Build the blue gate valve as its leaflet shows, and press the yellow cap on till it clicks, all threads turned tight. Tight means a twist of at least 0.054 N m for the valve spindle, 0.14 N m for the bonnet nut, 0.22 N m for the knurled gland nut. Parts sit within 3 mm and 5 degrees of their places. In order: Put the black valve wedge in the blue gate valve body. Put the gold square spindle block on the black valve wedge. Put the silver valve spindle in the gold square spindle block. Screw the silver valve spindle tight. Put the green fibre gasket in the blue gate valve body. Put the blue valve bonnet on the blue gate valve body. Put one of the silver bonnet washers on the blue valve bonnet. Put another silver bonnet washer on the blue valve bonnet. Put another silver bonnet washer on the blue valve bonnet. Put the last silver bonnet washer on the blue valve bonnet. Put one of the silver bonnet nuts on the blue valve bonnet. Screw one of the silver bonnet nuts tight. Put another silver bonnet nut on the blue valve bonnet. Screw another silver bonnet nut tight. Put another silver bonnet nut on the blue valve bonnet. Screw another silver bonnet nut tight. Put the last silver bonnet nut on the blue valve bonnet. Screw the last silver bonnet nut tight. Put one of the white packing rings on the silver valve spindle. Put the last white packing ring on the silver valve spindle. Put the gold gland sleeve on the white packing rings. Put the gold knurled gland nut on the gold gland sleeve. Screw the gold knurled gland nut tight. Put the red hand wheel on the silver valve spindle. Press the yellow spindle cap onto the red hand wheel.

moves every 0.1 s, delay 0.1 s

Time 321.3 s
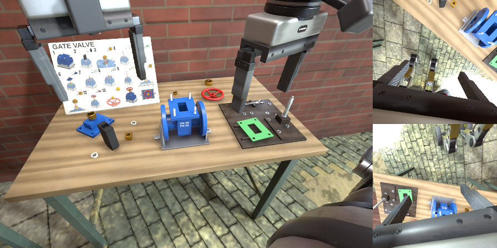C541 R535545318500600500416500445110e603508304 L469537314500600500583500555110e426493257 E467541

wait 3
R501500501
R502501501500501501500
R503501501500502501500e504503497
R503502501499502501500e504502496
R503502501499502502500e504503495
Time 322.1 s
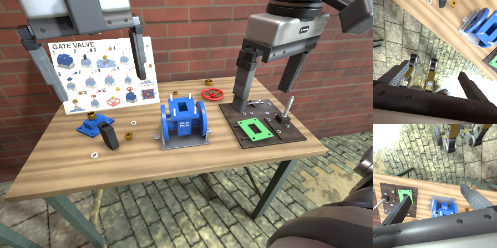C541 R536545318499600500416499446110e604509303 L469537314500600500583500555110e426493257 E467541

R504502502499502502500e505506496
R504502502499503502500e506506496
R504503501499503503500e506509496
R504504501499502503500e506510496
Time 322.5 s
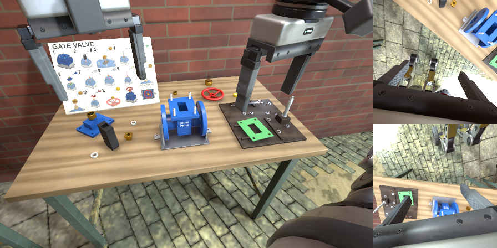C541 R537546319496600498414496449110e606511302 L469537314500600500583500555110e426493257 E467541

R504505502499502503500e506510496
R502505502498502503500e506510497
R501505501498502504500e505512498
R501506501498501504500e504512498
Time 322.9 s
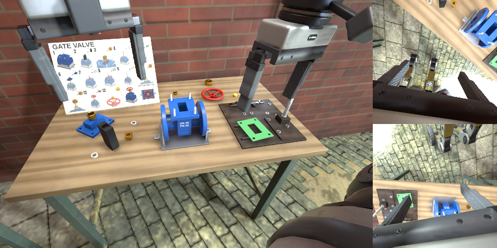C541 R539548320491600497413491452110e609515300 L469537314500600500583500555110e426493257 E467541

R500507501498501504500e503512499
R498507500498500504500e502514501
R497507500498500504500e501516503
R496507500498499504500e500513503
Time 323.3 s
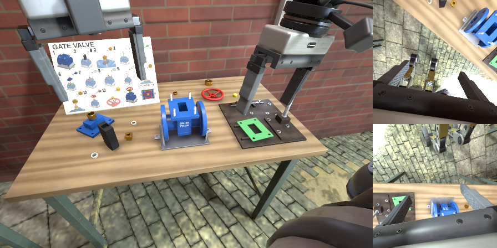C541 R538551320485599493413483454110e610521300 L469537314500600500583500555110e426493257 E467541

R494507500498498504500e499513505
R492507499498497503500e497513508
R491506499498497503500e497511509
R491506499498497502500e495509510
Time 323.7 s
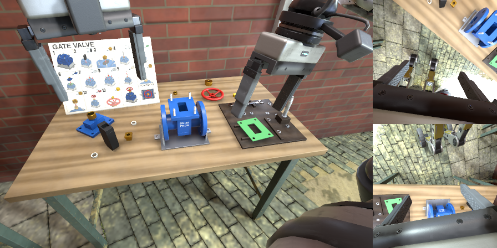C541 R536554320479597490415477452110e610527302 L469537314500600500583500555110e426493257 E467541

R490505499499496502500e494508510
R490505499499495501500e493507510
R490504499500495501500e493505511
R490504499500495500500e491505511
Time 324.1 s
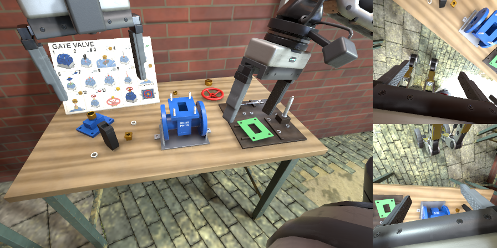C541 R532556319478596487419474448110e607531306 L469537314500600500583500555110e426493257 E467541

R490503499501495499500e492499511 Le500499500
R490503499501495499500e491496509
R490502500502494498500e491493510 Le501499500
R492501500503495497500e491493508
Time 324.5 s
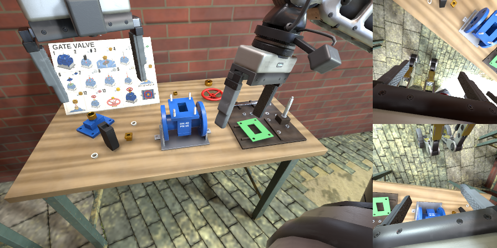C541 R528558319479597486423475442110e604532310 L469538314500600500583500555110e426494257 E467541

R494501501503496497500e493492506
R495501500502496497500e493491506
R496500501502497497500e493489505
R498500502503497496500e494491505
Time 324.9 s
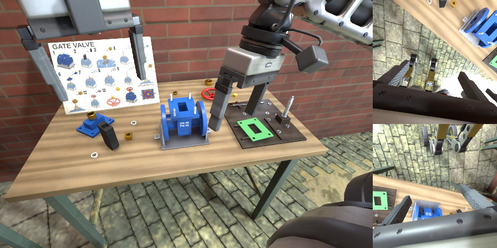C541 R525558319484598488426480436110e600528314 L469537314500600500583500555110e427493257 E467541

R499500502503498496500e494490504
R500500502503498496500
R500500503504499496500e497488501
R501500503503499496500
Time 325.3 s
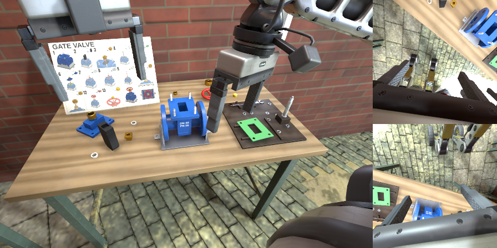C541 R524558320490599492427487432110e598524316 L469537314500600500583500555110e427493257 E467541

R502499503503499497500e498489499
R503499503502500497500
R503499503502500497500e498491499
R502499503502500497500e500490498
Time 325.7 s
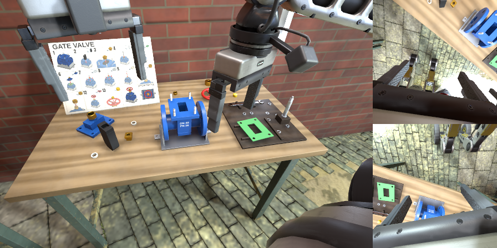C541 R525558321496600496428494431110e597519316 L469537314500600500583500555110e427493257 E467541

R502499502502500498500e499492498
R502499502502500498500e500495499
Re500498500
R501499501501500499500
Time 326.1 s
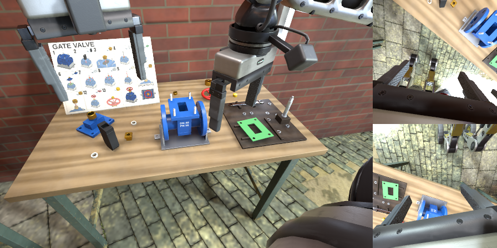C541 R526557322499600499428499431110e596516315 L469537314500600500583500555110e427493257 E467541

hold
hold
hold
B500500497
B502500489
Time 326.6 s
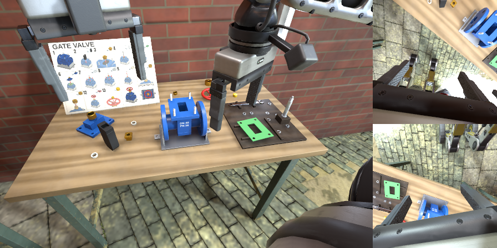C541 R526557323500600500427500431110e596516315 L469537314500600500583500555110e427493257 E467541

B503500477
R501501501 B505500466
L501500500 B506500456
R501500500 B508500446
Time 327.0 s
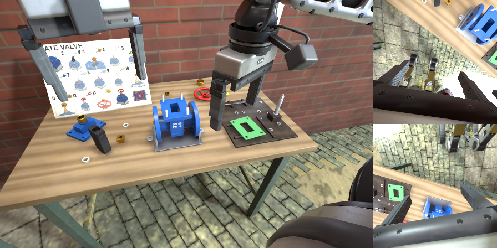C541 R526557323500600500427500431110e596516315 L469537314500600500583500555110e427493257 E467541

R501500500500501500500 L501500501 B509499438
B510499432
B511499427
R500500499 B511499423
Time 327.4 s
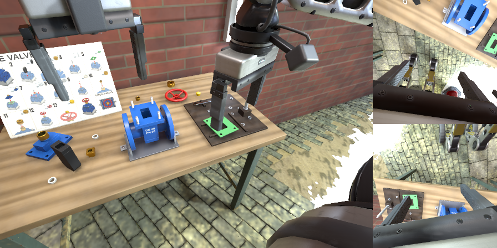C541 R526557323500600500427500432110e599516313 L470537314500600500583500555110e428493260 E467541

L500500500 B511499421
B511499421
B511500422
B510500426
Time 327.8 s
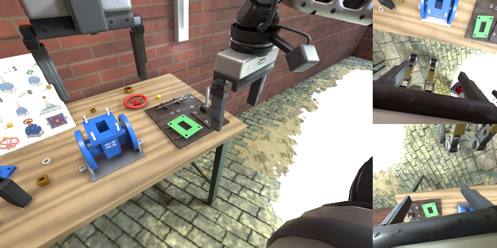C541 R526557323500600500427500432110e597516315 L470537314500600500583500555110e427493257 E467541

B510499431
B509499438
B508500446
B506500455
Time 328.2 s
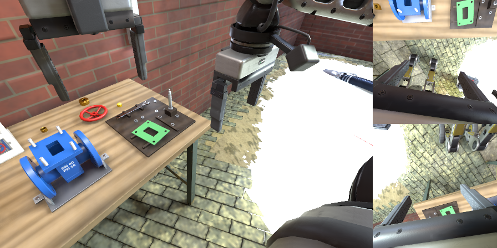C541 R526557323500600500427500432110e597516315 L470537314500600500583500555110e427493257 E467541

R499499500 L499500499 B505500465
B504500475
R499500500 B502500487
R499500500500499500500 L499500499 B504500500
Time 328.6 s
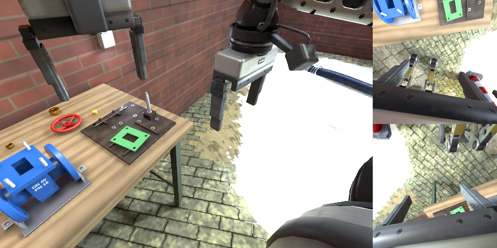C541 R526557323500600500427500432110e597516314 L470537314500600500583500555110e427493258 E467541

B512500514
B526500527
R498501502 L497501502 B540501540
B551502551
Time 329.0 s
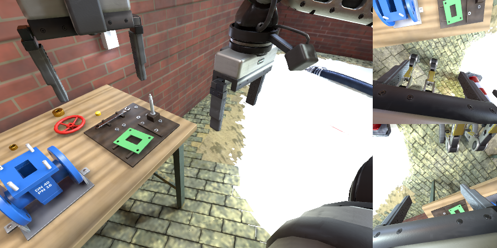C541 R526557323500600500428500431110e594516318 L469537314500600500583500555110e425493258 E467541

B558503559
R498500500 B561504563
B561504563
B558503559
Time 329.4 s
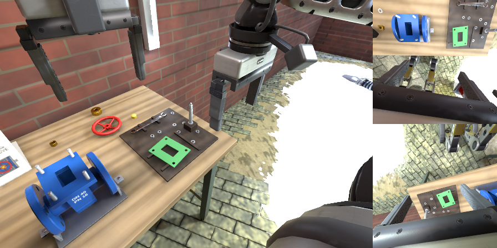C541 R526557323500600500427500431110e596516315 L469537314500600500583500555110e426493257 E467541

B551503552
B541502543
B529501531
B516500517
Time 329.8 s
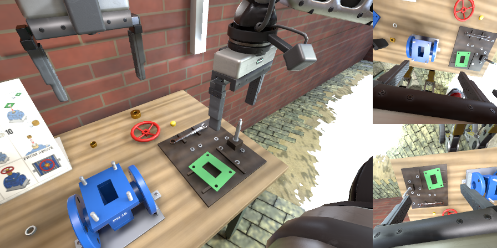C541 R526557323500600500427500431110e596515315 L469537314500600500583500555110e427493257 E467541

R503500499 L503499499
hold
hold
hold
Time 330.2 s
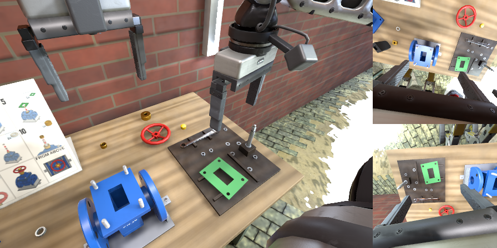C541 R526558323500600500427500431110e597516315 L469537314500600500583500555110e427493257 E467541

hold
hold
hold
E509502
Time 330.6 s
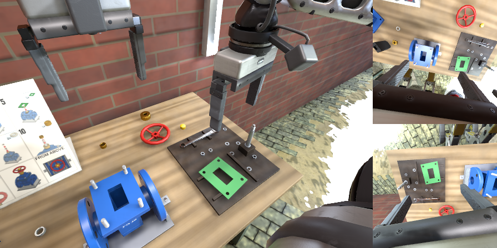C541 R526557323500600500427500431110e596516315 L469537314500600500583500555110e427493257 E467541

E533508
E565516
E593522
E606525
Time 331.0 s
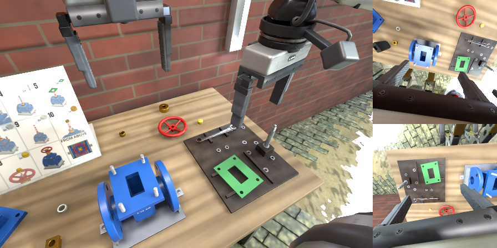C543 R536557320500600500420500440110e605515304 L479536318500600500589500545110e430493266 E474542

E597523
E568516
hold
hold
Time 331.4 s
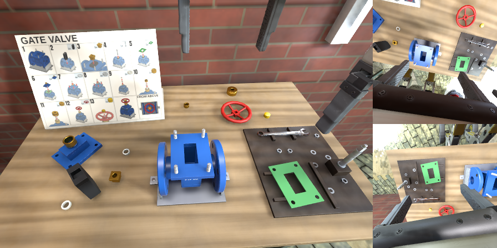C548 R571555298500600500402500479110e627513255 L518534320500600500600500504110e452491293 E498548

hold
hold
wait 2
L491506498500499500500
L479513495500497500500
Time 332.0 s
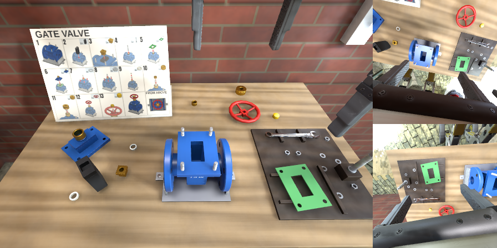C549 R573555296500600500402500481110e628513252 L521534320500600500600500501110e454490295 E500549

L466522492500494500500
L456528490500491500460
L451531489500488500460
L450531489500487500460e450507493
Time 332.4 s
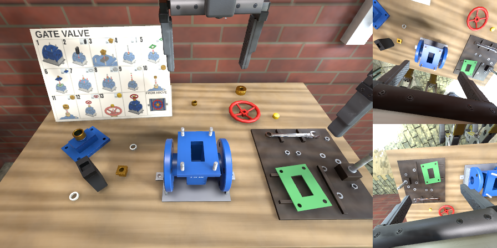C549 R573555296500600500402500481110e628513252 L507543317500600500600500510095e438492296 E500549

L451531488499486500474e452507489
L451531488499485500500
L450532488500485501500
L450532488500485501500
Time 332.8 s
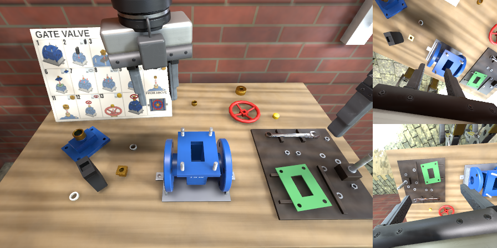C549 R573555296500600500402500481110e628513252 L486557312501600500595499530044e416496292 E500549

L451531489500485500500
L451531489500485500500e458518474
L450531488499486501500e461520471
L452532488499488501500e462522468
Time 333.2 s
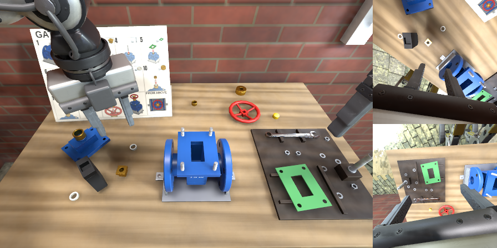C549 R573555296500600500402500481110e628513252 L467569307501600501587499549044e397504282 E500549

L456534490500490500500
L462534491500492500500
L474529494500495501500
L487522497
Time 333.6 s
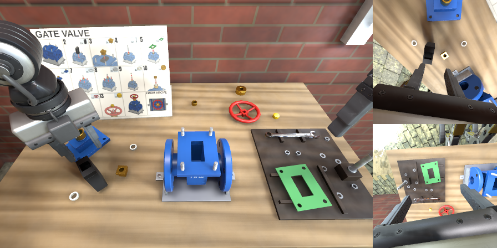C549 R573555296500600500402500481110e628513252 L446585302501600500577499564044e383515268 E500549

L496512499
L499504500
hold
hold
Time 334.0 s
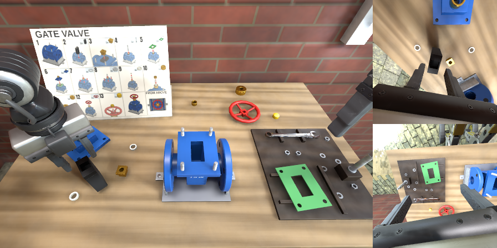C549 R573555296500600500402500481110e628513252 L442591301500600500576500565044e381518266 E500549

L499505500
L499510500
L499513500500499500500
L499513501
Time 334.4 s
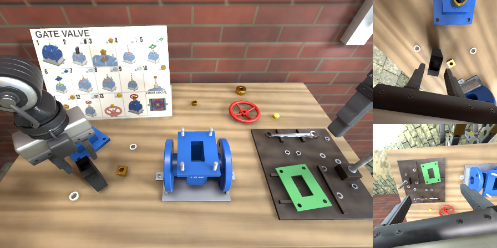C549 R573555296500600500402500481110e628513252 L442593301500600500576500565044e381519267 E500549

L500512500
L500510500
L500507500
L500504501
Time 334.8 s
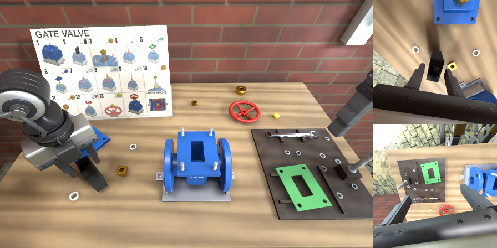C549 R573555296500600500402500481110e628513252 L442598301500600500575500566044e382521268 E500549

L500502500
hold
hold
L500500500500500500475
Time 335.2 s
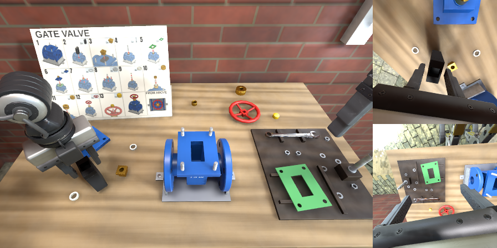C549 R573555296500600500402500481110e628513252 L442600301500600500575500566044e382521268 E500549

hold
hold
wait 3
L502489500
L506477501500501500500
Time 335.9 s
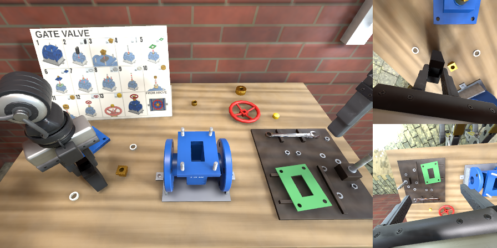C549 R573555296500600500402500481110e628513252 L442600301500600500575500566028e382521268 E500549

L519465502500505500500
L533458503500510500500
L543458504501514500500
L548461504501516500500e533472531
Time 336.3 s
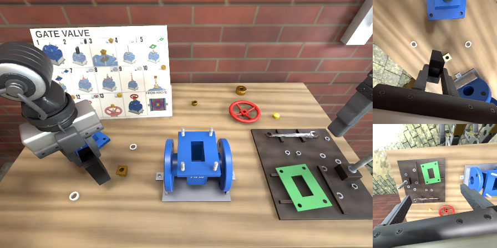C549 R573555296500600500402500481110e628513252 L449587301499600499580501560028e386515273 E500549

L549464504500517500500e538473530
L549464504500518499500e541475526
L550466504500518499500e541478523
L551467504501518500500e544480521
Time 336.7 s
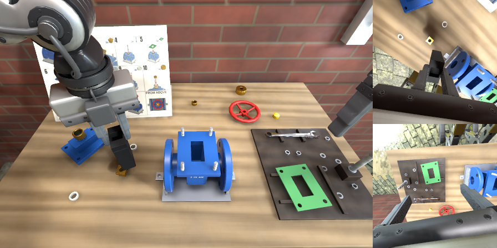C549 R573555296500600500402500481110e628513252 L470571303499600500593501538028e401504286 E500549

L552470504501518500500e547484519
L553475504500517500500e549488517
L553485504500514499500e550493515
L550496504500510499500e547499513
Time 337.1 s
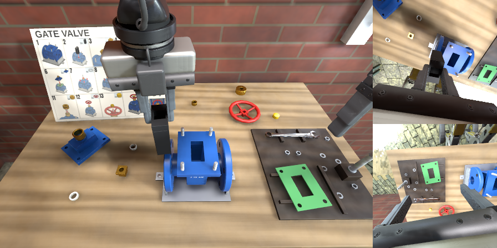C549 R573555296500600500402500481110e628513252 L492559305499600500599501512028e422497295 E500549

L534507503500506499500e533504509
L517513502
L504510501
L500503501501500500500
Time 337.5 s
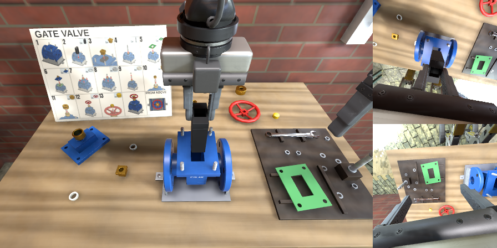C549 R573555296500600500402500481110e628513252 L508561306500600500600500502028e436498299 E500549

hold
L500498500
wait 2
L499503499
L499507499
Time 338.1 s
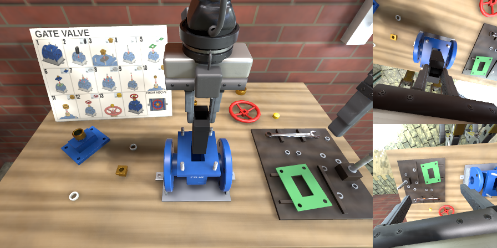C549 R573555296500600500402500481110e628513252 L508562306500600500600500502028e437498299 E500549

L499508500
L500506500
L500504500
L500502500
